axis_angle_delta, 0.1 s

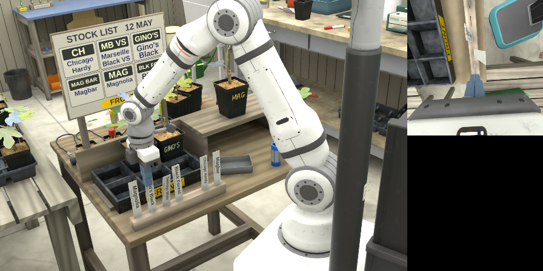R 514 103 142, 2 -1 -100, -95 31 -2, 0. Base. Camera -315 814 822, 58 -68 -45, -78 -62 -7

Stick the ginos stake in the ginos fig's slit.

position: -0.1 0.0 0.6; rotation: 0.30 -0.95 -0.07 0.1
base: 0.0 0.0 0.0
